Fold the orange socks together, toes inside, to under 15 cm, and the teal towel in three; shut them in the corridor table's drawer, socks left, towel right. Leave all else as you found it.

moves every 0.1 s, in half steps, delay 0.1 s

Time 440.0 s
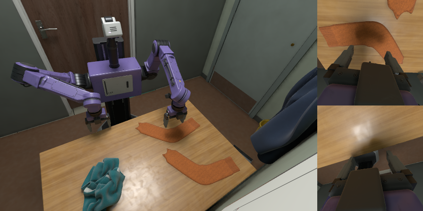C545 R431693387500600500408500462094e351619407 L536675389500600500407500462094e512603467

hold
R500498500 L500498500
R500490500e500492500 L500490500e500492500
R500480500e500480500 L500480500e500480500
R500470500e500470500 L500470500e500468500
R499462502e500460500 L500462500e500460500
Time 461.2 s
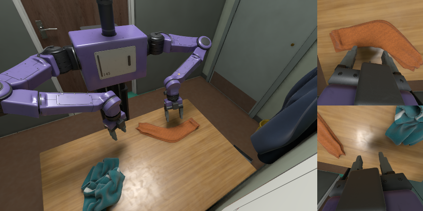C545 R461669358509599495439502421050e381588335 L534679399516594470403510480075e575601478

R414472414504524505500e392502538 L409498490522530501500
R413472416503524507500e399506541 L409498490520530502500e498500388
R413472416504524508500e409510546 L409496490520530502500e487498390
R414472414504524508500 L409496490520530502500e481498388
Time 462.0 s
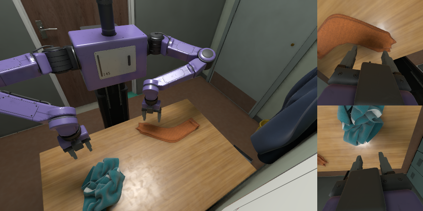C545 R430658327503600499418501442050e349591351 L501678395507599492403509521075e569601437

R433480435503518507500 L433496491516522502500
R459486458 L459498495509514501500e471506458
R481494482e494506505 Le490506486
R497498498499502502500
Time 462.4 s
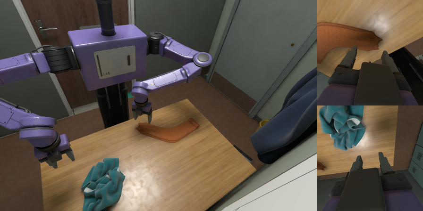C545 R421655318500600500414500449050e346592354 L492678394506600498405507532075e563600427

L502500501
R500498500
L498504499
L500522500
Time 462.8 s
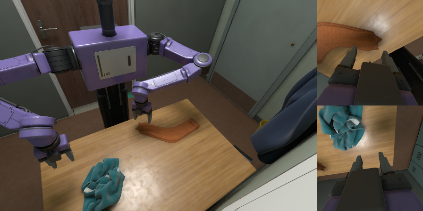C545 R421655318500600500414500450050e346593354 L492678394506600498405506532075e563600427

L500544500
L502558501e497540500
L502564501e494544501
L500564500e494542501
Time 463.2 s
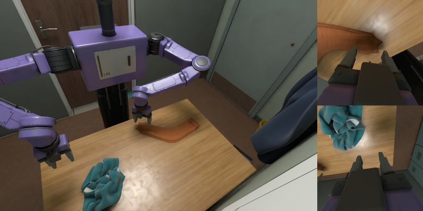C545 R421655318500600500414500450050e346593354 L492687394506600498405506532075e562607426

L500558500500500500481e494536501
L507538497500500503500
L515518496500500503471
L521504495501500506500
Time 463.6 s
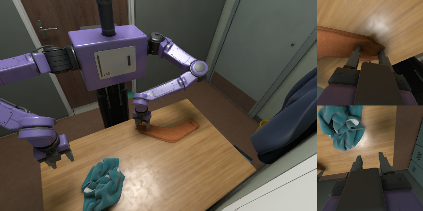C545 R421655318500600500414500450050e346593354 L493695393505600498405505532038e562611427

L522504493501500506490
L523504492502500504490
L523506492502500504490
L523506492502500504490
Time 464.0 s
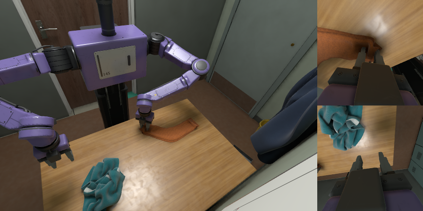C545 R421655318500600500414500450050e346593354 L497695392502600499405502532018e564610431

L522506493501500506491
L518506496500500503491
L511502498500498503500
L510484500499492504500
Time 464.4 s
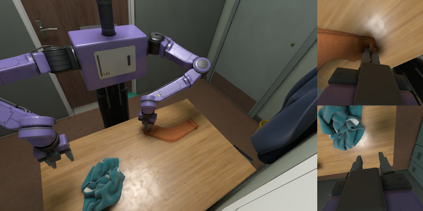C545 R421655318500600500414500450050e346593354 L499694391500600500405500532009e566610433

L512460501499484509500e516484529
L520436502497476510495e526470546
L529424504498472513500e530468561
L534428504498472513500
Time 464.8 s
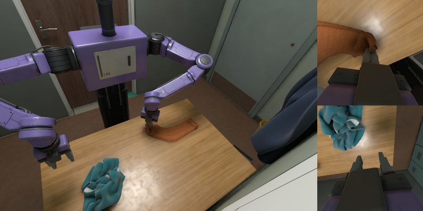C545 R421655318500600500414500450050e346593354 L503685391494600498402494519005e570605441

L533442506499478512500
L522464503500486507500
hold
hold
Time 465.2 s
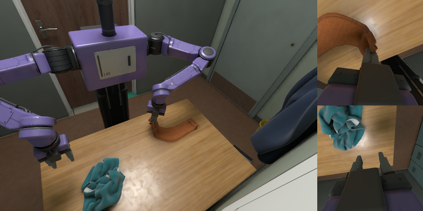C545 R421655318500600500414500450050e346593354 L507677392489599497401489509005e573602449

hold
hold
L523484502500490503500
L547468506500482507500
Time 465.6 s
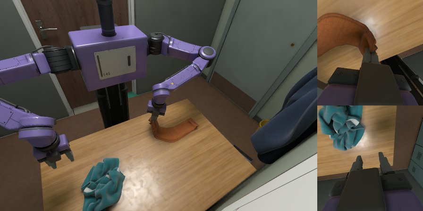C545 R421655318500600500414500450050e346593354 L508676392488599497401489507005e574601450

L572456509496474512500
L586458514497470515500
L596468514498468516500
L601480513500466514500
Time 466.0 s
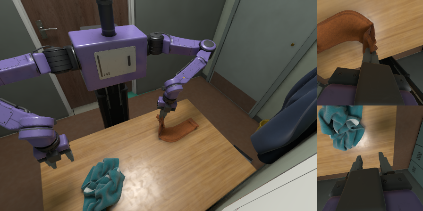C545 R421655318500600500414500450050e346593354 L523669394481598492403480490005e576598469

L602498511500466514500
L601514510497466515500
L595532511497466515500
L591546510497464515500
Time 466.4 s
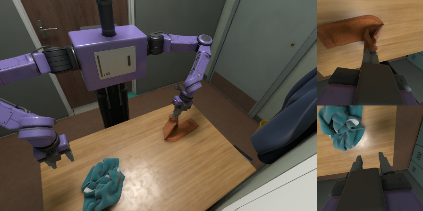C545 R421655318500600500414500450050e346593354 L541670396473595486409470470005e574599484

L577564508498464516500
L563576505498464516500
L540578502497466515500
L526570501496470512533
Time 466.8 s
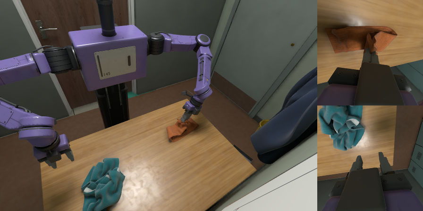C545 R421655318500600500414500450050e346593354 L554683397467592478422461451005e573601487

L517546504497482508500
L513522509
L513504509
L510496510
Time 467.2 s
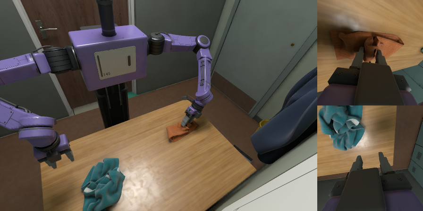C545 R421655318500600500414500450050e346593354 L557689398466590474428457446038e573602488

L510472507
L507444505501500498512
L493426493506498492500
L476426478510500485500
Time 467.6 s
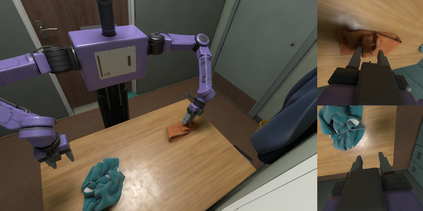C545 R421655318499600500414499449050e346593354 L558681399468591475427459445050e572600491

L457452460518500478500e514496446
L444480448522500472500e520502409
L435500439525500469500
L434504438523500467500
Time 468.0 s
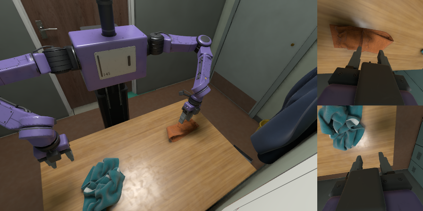C545 R421655318500600500414499450050e346593354 L548675391483598487422479441050e575600477

L439504444521500471500
L448502453517500476500
L466500471512500484500
hold
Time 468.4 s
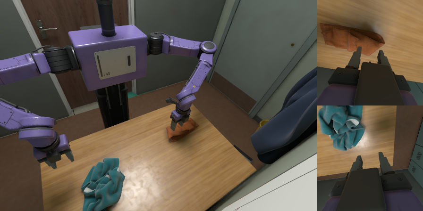C545 R421655318500600500414500450050e346593354 L538676381500600499420499440050e575598455

hold
hold
hold
L498500499
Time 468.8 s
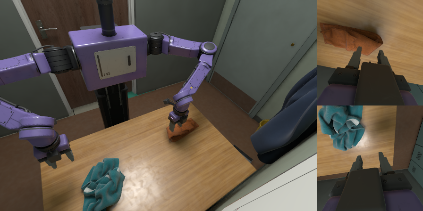C545 R421655318500600500414499450050e346593354 L538676382500600500420500440050e575597454

hold
L498504499
L496524502e498518496
L492548504
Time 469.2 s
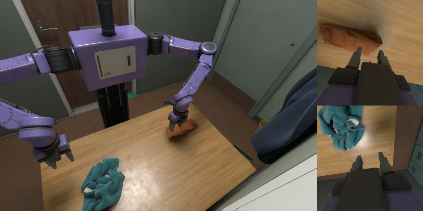C545 R421655318500600500414500450050e346593354 L538677381500600500420500440050e574598453

L489566505
L490572503
L489570502
L490564503500500500484e493532485
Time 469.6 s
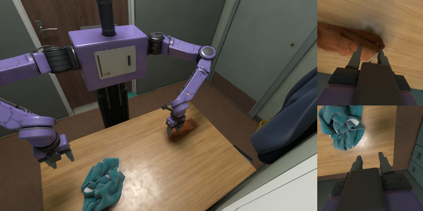C545 R421655318500600500414500450050e346593354 L536689382500600500420500440050e574603450

L493544503500502500500
L496520502500504500490
L498510503500504500490
L499510502500504503490
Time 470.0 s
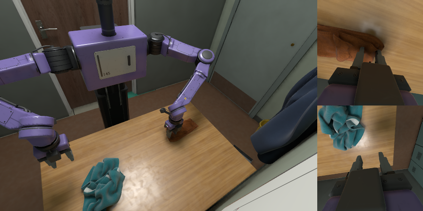C545 R421655318500600500414500450050e346593354 L535694382501600500419501441035e573606449

L499508502500506503490
L499510502500506503490
L499510502499504502490
L499506502499500502491
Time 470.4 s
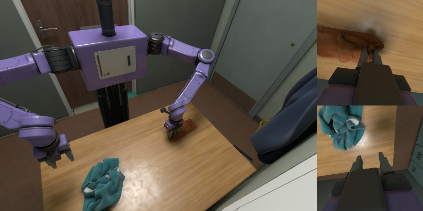C545 R421655318500600500414500450050e346593354 L535694382501600500417501444018e573606449

L502486504496494509491
L508466506492490514495
L516448512487492518500
L518442516488496516500
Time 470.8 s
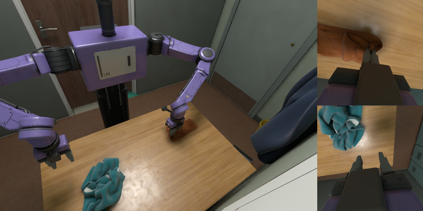C545 R421655318500600500414500450050e346593354 L536689383494600495420492440005e575604456

L514458512492498511500
hold
L500496500499500502490
hold
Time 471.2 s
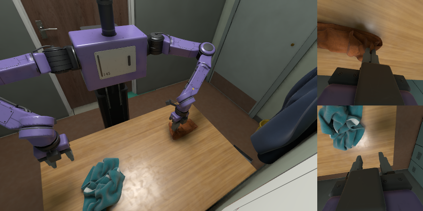C545 R421655318500600500414500450050e346593354 L538683385489599491421486440005e576602462

hold
hold
L515482513495500507500
L533464523491500513500
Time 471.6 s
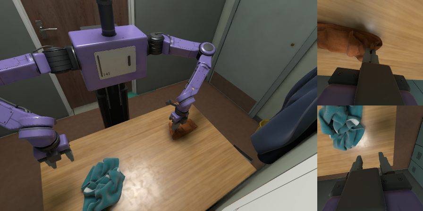C545 R421655318500600500414500450050e346593354 L538683385488599491421485440005e576602464

L547454534487500518500
L553456543487500518500
L560462547487500518500
L562470547487500518500
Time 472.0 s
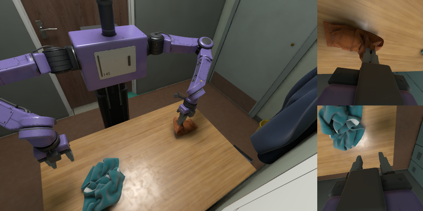C545 R421655318500600500414500449050e346593354 L548675392477596483424472442005e575600482

L564482548486500520500
L566494549486500520500
L566506552486500520500
L564518548485500521500
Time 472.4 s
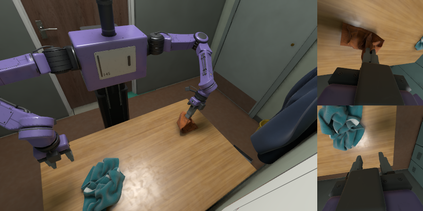C545 R421655318500600500414500450050e346593354 L560672401466590474428457445005e570600496

L558534543482500522500
L549548538482500522500
L536558528482500522500
L524560517484500518531
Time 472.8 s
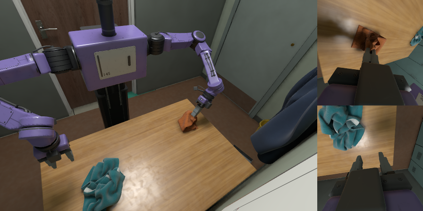C545 R421655318500600500414500450050e346593354 L569680409453581465435442451004e569601500

L513540509491500513500
L507516505495500507500
hold
L502492504
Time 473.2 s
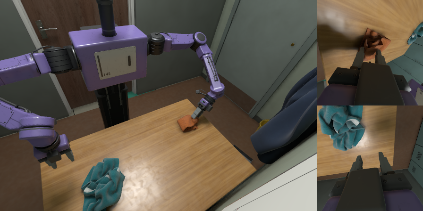C545 R421655318500600500414500450050e346593354 L571685410449576461439435454036e570601498

L515468510
R500500500500498500495 L524442517498502499510
R503504500500496500500 L515422513498510496500
R506508499500492500500 L492420501495520494500
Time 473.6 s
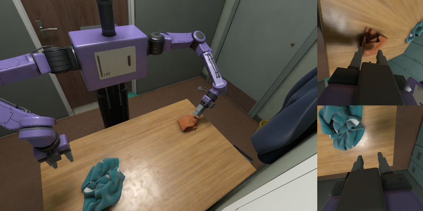C545 R421655318500600500414500449045e346593354 L574677412449577461438436455046e568600502

R507514497500486500500 L453446474491532489500
R509518494500482500500 L418478449488540486500
R511518495500480500500 L398498433487546484500
R513518495500480500500 L395504430487546484500
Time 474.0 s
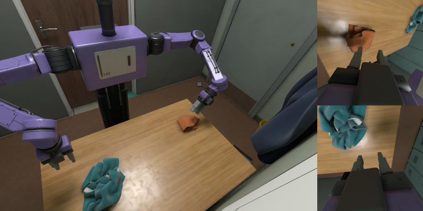C545 R423658317499600500420499440045e348592353 L562670405447579468424439476046e569600499

R512518496500480500500 L395504433486548482500
R512518496501478498500e506500492 L394504435484546484500e524508424
R510518497501478498500e509500491 L395504433484546484500e522512417
R511518495500480500500 L395504433486546485500e519514408
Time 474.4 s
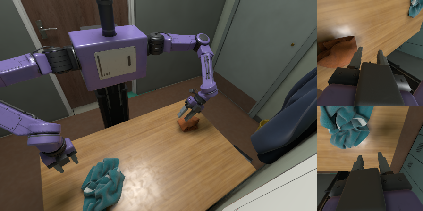C545 R425662317500600500429500430045e350592351 L543671392448582477415447505046e574601485

R511518495498480499500 L397504431487546484500
R512520496498480499500 L397504431487546484500
R512520496500480500500 L397504431484546484500
R512518496500480500500 L398504433484546484500e490510383
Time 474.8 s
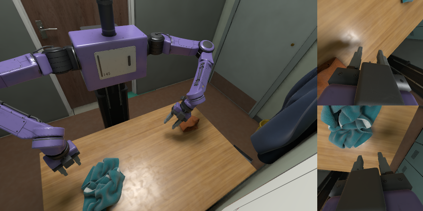C545 R427665316500600500439500421045e352592349 L523672380451586486416458535046e576602464

R511518495500478500500 L398504433484546484500e479510377
R511518495500478500500 L398504433486546482500e469508375
R510518497500480500500 L399504431486546482500e457506374
R512518496500480500500 L398504430484546484500e448504380
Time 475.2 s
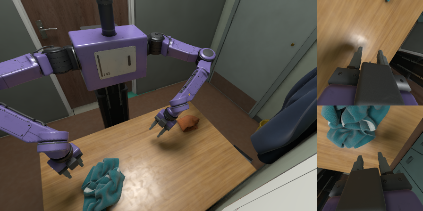C545 R429669315500600500450500413045e354593347 L505673367457590492427471562046e571604441

R512518496500480500500 L398504430484546484500e437506384
R512518496500480500500 L401504429484546484500e427506389
R512518496498480499500 L401504429486546482500e414504393
R510520497498480499500 L401504429486546482500e406504401
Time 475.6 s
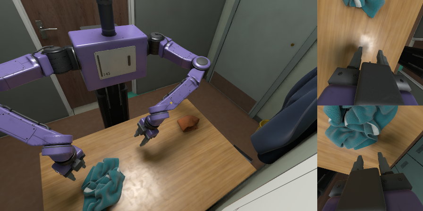C545 R432672314500600500462500408045e357593345 L486674354465593496447484584046e557605420

R510518497500478500500 L399504428484546484500e397506410
R510518497500480500500 L402504430484544484500e394506422
R510516497500482500500 L412504437486540485500e396508436
R510514497500484500500 L428502446489534487500
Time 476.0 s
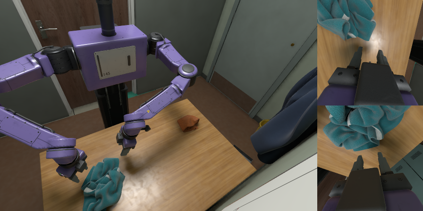C545 R433676314500600500474500403045e360594343 L467674341473596496473496596046e538606404

L456502466493522493500
hold
L501500496
hold
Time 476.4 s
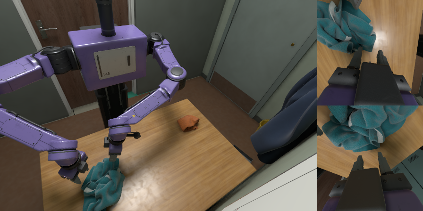C545 R434677313500600500478500402045e361594343 L461675337476597496482499598046e530606401

hold
hold
hold
R500524500500498500500 L502524501
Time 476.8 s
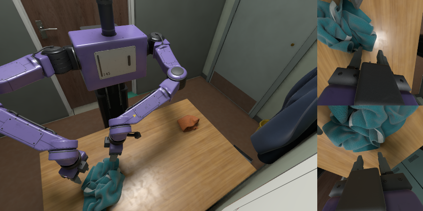C545 R434677314500600500478500402045e361594343 L461675337476597496482500598046e530606401

R502548501500496500500 L502548501
R502568501500496500500 L502566501e489538502
R501570498500496500500 L501568498e488540504
R500570500500494500500 L500570500e484538501
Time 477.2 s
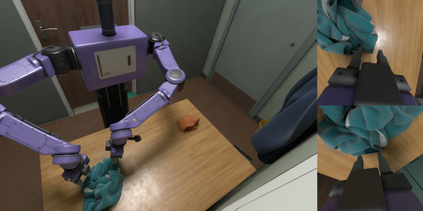C545 R434687314499600500480500402045e364597341 L462685337476597496482499598046e528612401

R502562501498496499489 L500564500498500499488e487534505
R500542503 L500542500498502499500
R502518501498502499490 L502518501498504499477
R498512503502504501490
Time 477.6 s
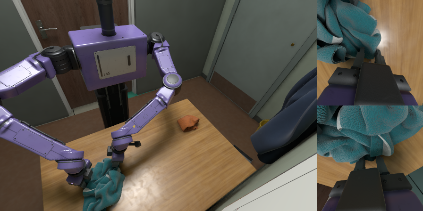C545 R434695313500600499482499402035e366599340 L462693337476597496483500599023e526616402

R499510502503506500490 L501500498497504500490
R499510502503506500490 L500500497499506502500
R499510502502506501490 L500500497500506500494
R499510502503506502490 L500500497500506500494
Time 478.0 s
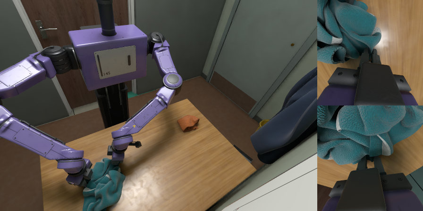C545 R435695313501600499478499402016e366599340 L462693337476597496486501599006e526616402

R498510503503506502492 L501500498498504499500
R498510503502504501493 L501500498
R498506503502500501500 L500496500
R498486503503496502500 L500476500502498501500
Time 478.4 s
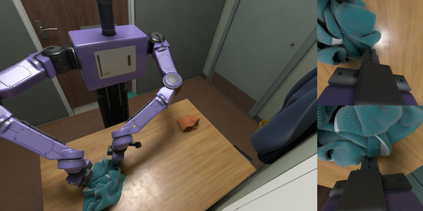C545 R435694313500600498476498403007e366599340 L462693337476597495488502599006e526616402

R498462503503492502500 L500454500502494501500
R499442502502490501495e480486511 L501438498503490500500e514468498
R500436503500490500500 L500436500503490500500
R500456503 L499456502
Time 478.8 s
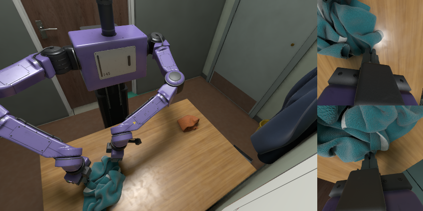C545 R434686314500600500481499402004e363597341 L462683337476597495483501599006e529611401

R500478500 L499480502
hold
hold
hold
